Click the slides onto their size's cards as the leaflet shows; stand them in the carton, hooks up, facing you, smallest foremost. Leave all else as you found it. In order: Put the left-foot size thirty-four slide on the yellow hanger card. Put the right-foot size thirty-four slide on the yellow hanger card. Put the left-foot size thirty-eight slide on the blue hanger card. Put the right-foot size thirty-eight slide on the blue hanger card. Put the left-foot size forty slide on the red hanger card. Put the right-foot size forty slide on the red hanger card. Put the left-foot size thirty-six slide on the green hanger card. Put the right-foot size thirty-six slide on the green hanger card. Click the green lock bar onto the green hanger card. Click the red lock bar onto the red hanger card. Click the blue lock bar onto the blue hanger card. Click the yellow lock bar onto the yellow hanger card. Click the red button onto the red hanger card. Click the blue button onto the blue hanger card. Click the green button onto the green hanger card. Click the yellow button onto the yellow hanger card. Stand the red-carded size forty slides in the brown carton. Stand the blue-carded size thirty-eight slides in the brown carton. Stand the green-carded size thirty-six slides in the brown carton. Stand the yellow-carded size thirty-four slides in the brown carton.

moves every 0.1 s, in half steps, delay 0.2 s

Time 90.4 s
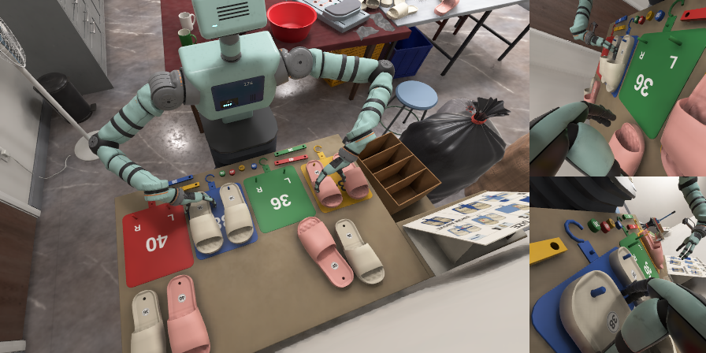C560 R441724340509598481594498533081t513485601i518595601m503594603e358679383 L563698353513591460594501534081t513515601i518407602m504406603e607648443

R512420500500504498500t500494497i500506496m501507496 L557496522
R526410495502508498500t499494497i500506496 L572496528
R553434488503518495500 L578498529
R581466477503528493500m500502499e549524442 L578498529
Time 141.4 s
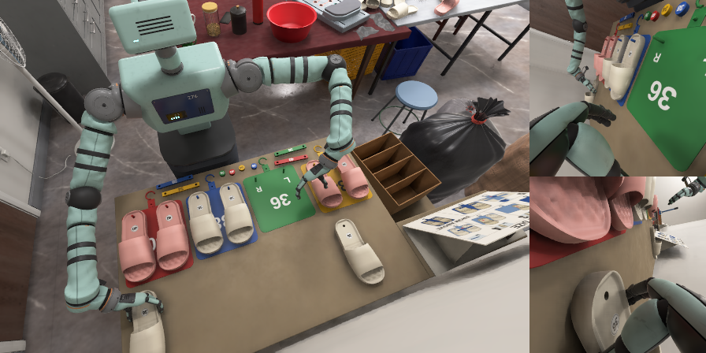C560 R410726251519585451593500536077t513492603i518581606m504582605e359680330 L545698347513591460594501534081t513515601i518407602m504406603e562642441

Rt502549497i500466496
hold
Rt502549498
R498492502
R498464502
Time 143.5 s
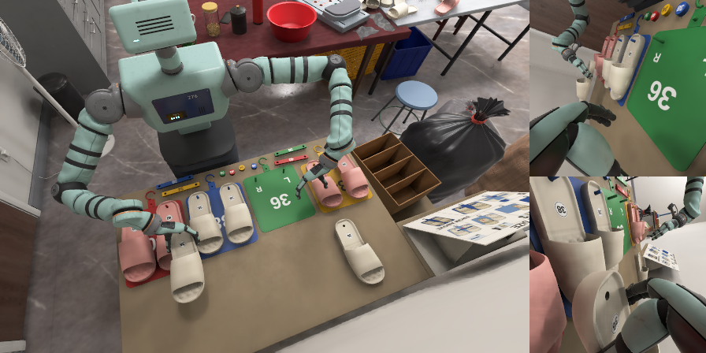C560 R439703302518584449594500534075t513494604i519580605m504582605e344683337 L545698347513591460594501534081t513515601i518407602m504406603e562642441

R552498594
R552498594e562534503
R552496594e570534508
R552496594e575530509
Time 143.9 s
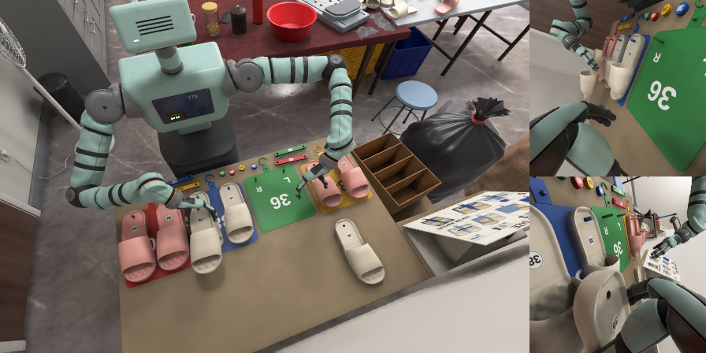C560 R451703322518584449594501534075t515494605i517581605m503582605e353688337 L545698347513591460594501534081t513515601i518407602m504406603e562642441

R549496593t500547497e579528512
R543496582
R536496567
R519496539t499547497
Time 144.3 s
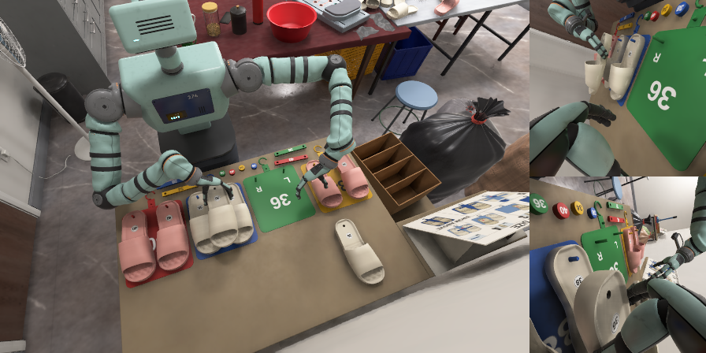C560 R463703343518584449594501534075t515494605i517581605m503582605e370695339 L546698347513591460594501534081t513515601i518407602m504406603e562642441

R504496513500500498500
hold
hold
Rt498547497
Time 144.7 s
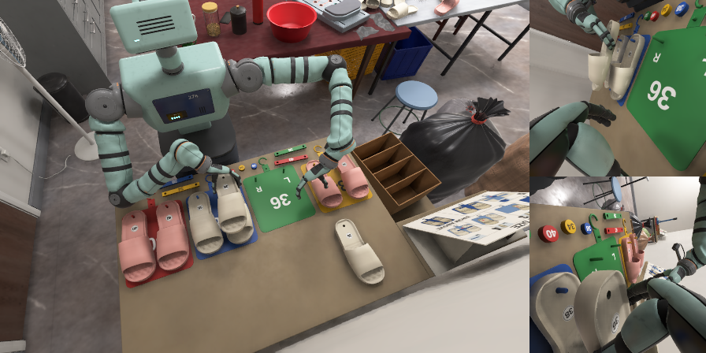C560 R468703352518584449594500534075t514494605i517581605m503582605e379697341 L546698347513591460594501534081t513515601i518407602m504406603e562642441

hold
B500503500
R496496503498500500500 B500512500
B500524499
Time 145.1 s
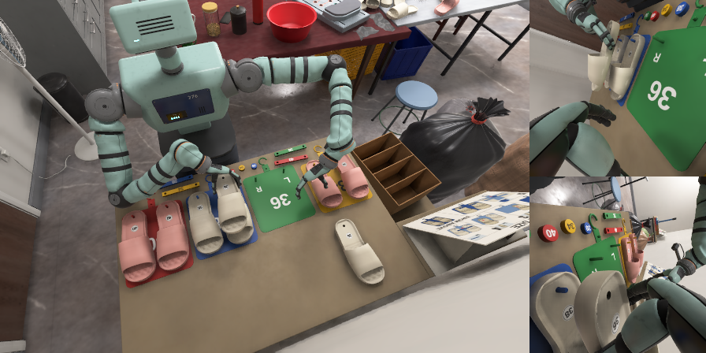C560 R468703351518584449594500534075t513494605i517581605m503582605e378697341 L546698347513591460594501534081t513515601i518407602m504406603e562642441

B500536499
B499546500
B499554500
B500560499
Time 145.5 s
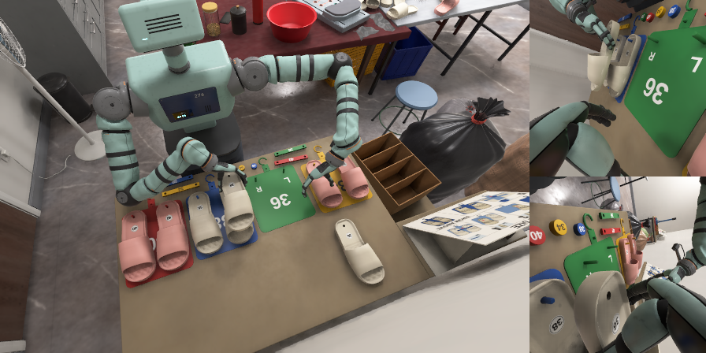C560 R476702354518584449594500534075t512494604i517581605m503582605e388697344 L553697350514591461594501534081t513515601i518407602m504406603e571642444

B500563499
B499562499
B499559499
B499553499
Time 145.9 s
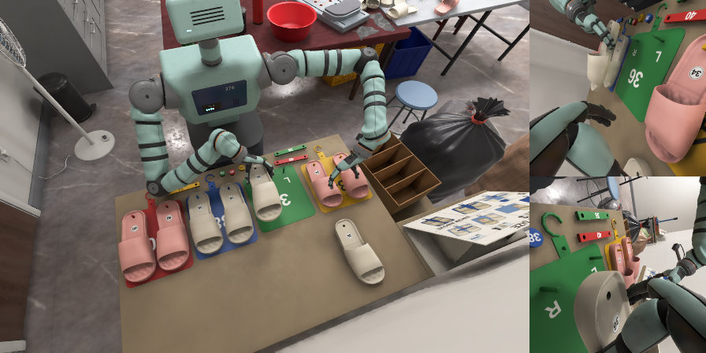C560 R501703363518584449594500533075t512495604i517581605m503583605e412697353 L579698358513591460594501534081t513515601i518407602m504406603e595642452

B500545499
B500535499
B500522500
B500510500
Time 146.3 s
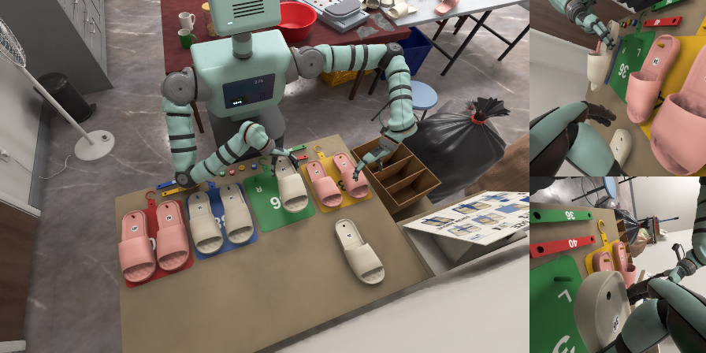C560 R523702372518584448594501533075t512495604i517581605m503583605e433697361 L601698366513591460594502534081t513515601i518407602m504406603e617642460

hold
hold
hold
hold
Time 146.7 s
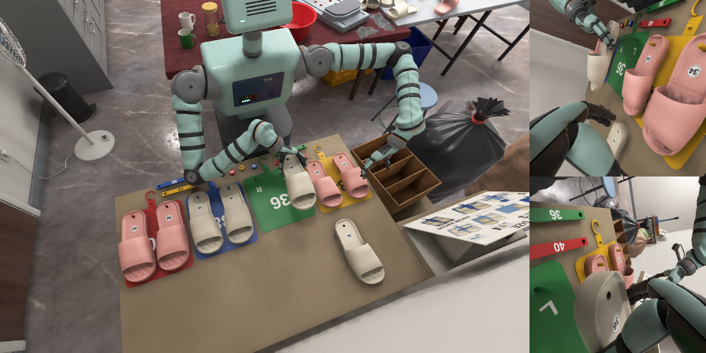C560 R529703373518584449594500533075t512495604i517581605m503583605e438697363 L606698368513591460594501533081t513515601i518407602m504406603e623642461

hold
hold
hold
hold
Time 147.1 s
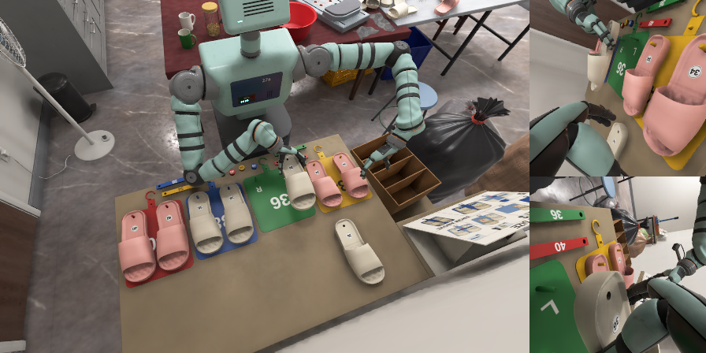C560 R529703373517584448594501533075t512495604i517581605m503583605e439697363 L606698368513591460594501534081t513515601i518407602m504406603e623642462

hold
R498514502
R498532502
R496540503
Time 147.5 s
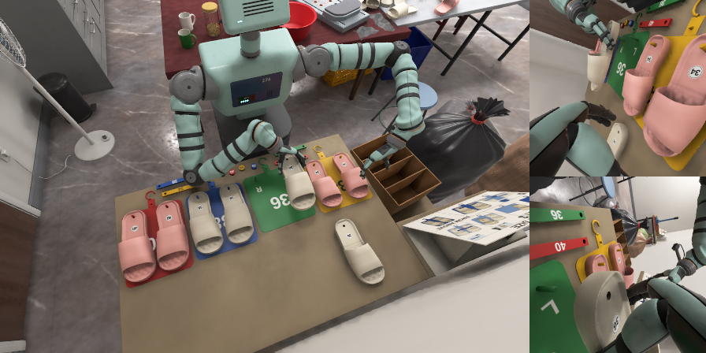C560 R528703373518584449594500533075t512495604i517581605m503583605e439697363 L606698368513591460594501534081t513515601i518407602m504406603e623642462

R496540503
R496532501
R496520503
R498508502
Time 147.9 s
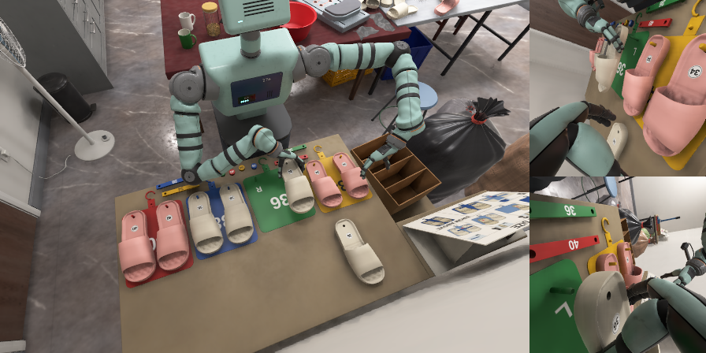C560 R528711373518584448594500533075t512495604i517581605m503583605e435701366 L606698368513591460594501534081t513515601i518407602m504406603e623642462

hold
hold
hold
R493496505
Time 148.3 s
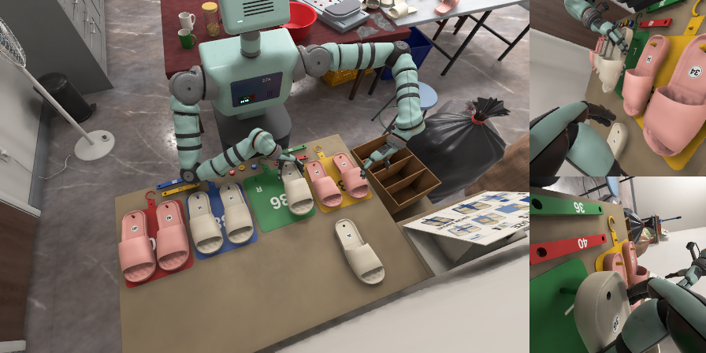C560 R528714373518584448594500533075t512495604i517581605m503583605e434702368 L606698368513591460594501534081t513515601i518407602m504406603e623642462

R487498508
hold
hold
R498496500
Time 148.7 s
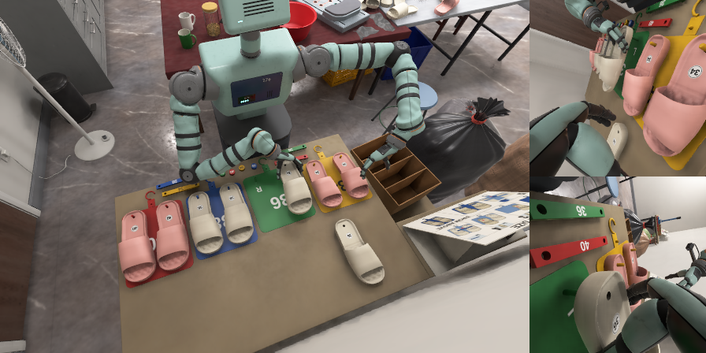C560 R527715374518584449594500533075t512495604i517581605m503583605e433702368 L606698368513591460594501534081t513515601i518407602m504406603e623642462

Rt501546498i500465497m501480499
hold
R496502503
R496508503
R498510500
R498510500
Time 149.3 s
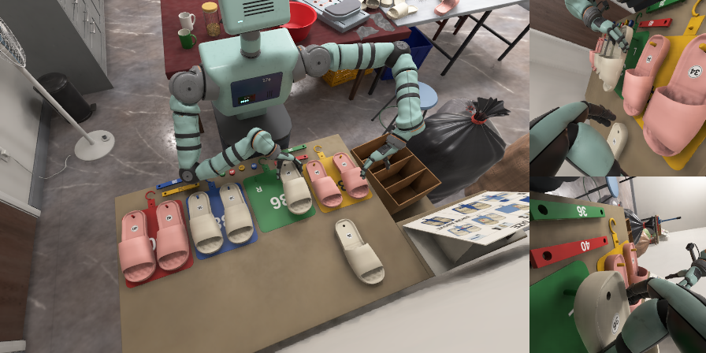C560 R527715374518584449594500533075t512494604i518581605m504582605e433702368 L606698368513591460594501534081t513515601i518407602m504406603e623642462

R498506500
hold
hold
R498516502
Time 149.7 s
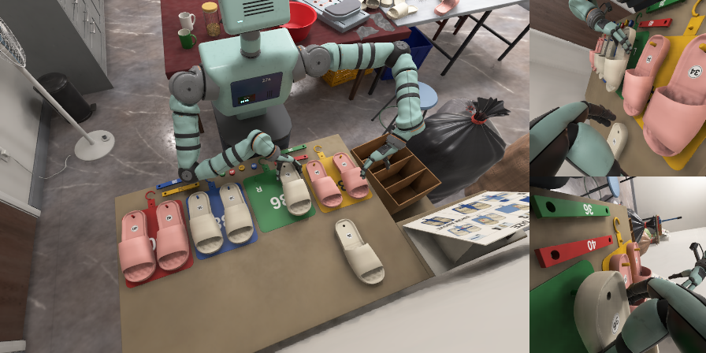C560 R527718374518584449594500533075t512494604i518581605m505582605e432703369 L606698368513591460594501534081t513515601i518407602m504406603e623642462

R498534502t503546498m499480498
R496536501
R496532501
R498528502
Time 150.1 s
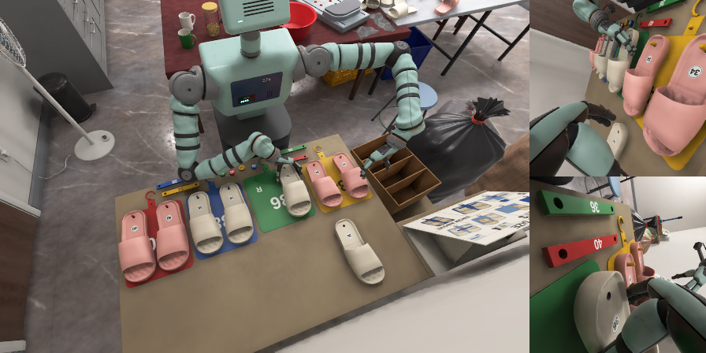C560 R527722374518584449594500533075t512494604i518581605m504582605e430704370 L606698368513591460594501534081t513515601i518407602m504406603e623642462

R496528503
R498526498t505548498i501465496
R499522496502498502500
R499512496
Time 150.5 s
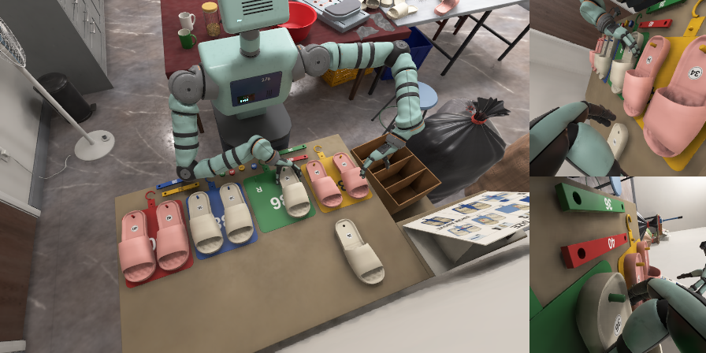C560 R527726375518583448595500533075t508494604i515581605m502582605e429705372 L606698368513591460594501534081t513515601i518407602m504406603e623642461

R499502496
R497492496
R498484498
R498484500
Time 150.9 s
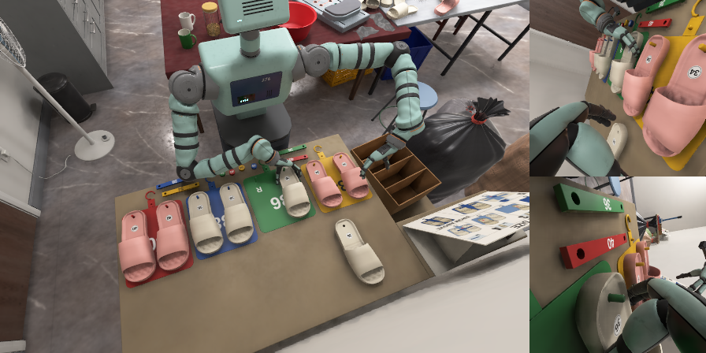C560 R527726375518584449595499533075t509494604i517581605m502582605e429705372 L606698368513591460594501534081t513515601i518407602m504406603e623642461

Rt501548497
hold
hold
hold
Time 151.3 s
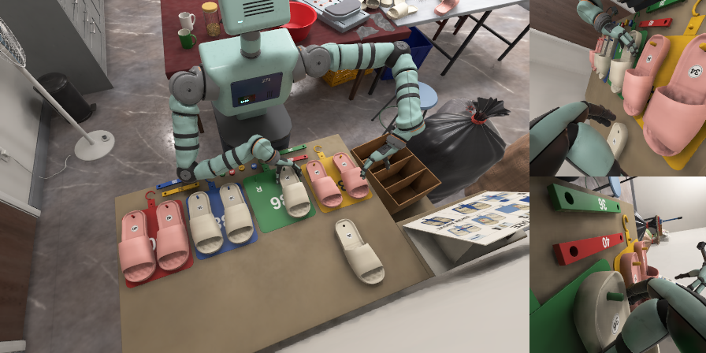C560 R527724374518584449594500533075t512494604i518581605m504582605e429704371 L606698368513591460594501534081t513515601i518407602m504406603e623642462

R498504502t500524503i499482501m500490500
R498510502t500499500i500499500m500499500
Rt500499499i500501500m500501500
Rt500500499i500502500m500502500
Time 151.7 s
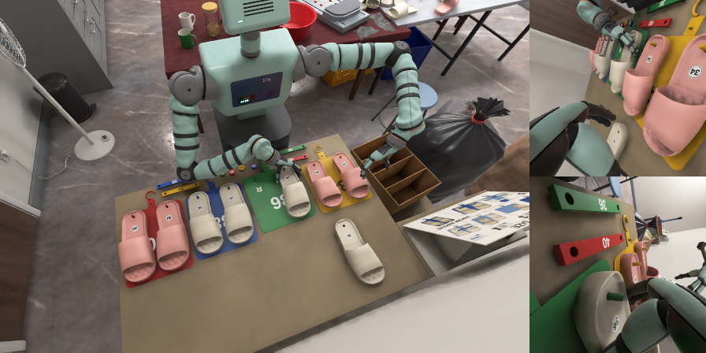C560 R527724374518584449594500533075t512494604i518581605m504582605e429704371 L606698368513591460594501534081t513515601i518407602m504406603e623642462

Rt501500499i500502500m500502500
Rt500498499i500502500m500503500
R498498500t501493497i500507499m500508499
Ri500508498m500507499
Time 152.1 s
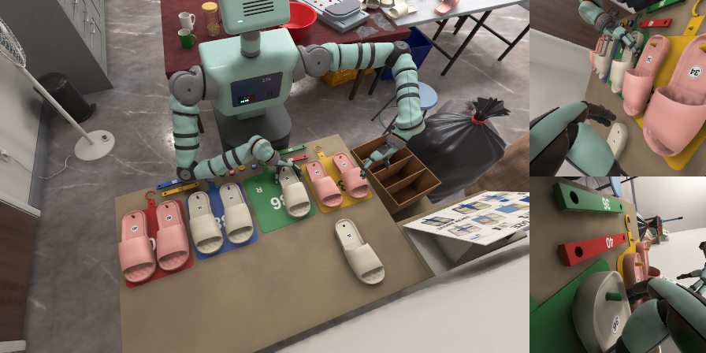C560 R527725374518584449594500533080t512491603i518584605m504584605e429705371 L606698368513591460594501534081t513515601i518407602m504406603e623642462

Rt501496499
Rt501500500
R496480503t500502502 L489500486
R496448503 L478504457
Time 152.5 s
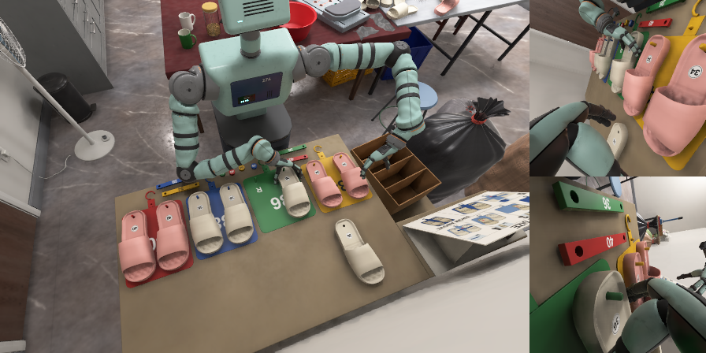C560 R527725374518584449594500533081t512485600i518591603m504592604e429705371 L606698368513591460594501534081t513515601i518407602m504406603e623642462

R496420499 L467506431
R493404495 L458510414
R474410482 L453510407
R445432463e463464466 L452510405
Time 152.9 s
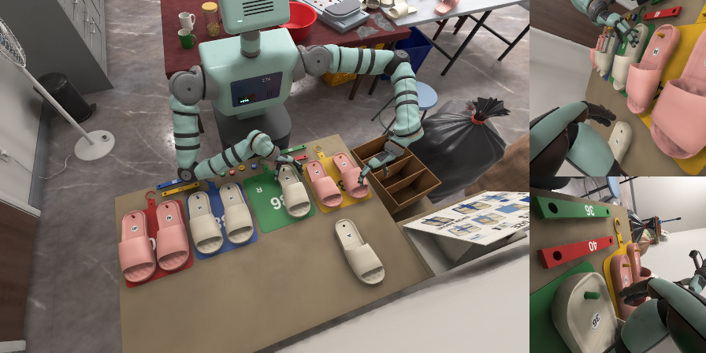C560 R527715374518584449594500534081t512486602i518592603m504592604e432702368 L602699359513591460594501533081t513515601i518407602m504406603e623648453

R422458449e423466479 L450510403500498500500
R412480443e397466494 L450508403
R408492439e385464506 L452510405
R406494442e384462519 L453514407
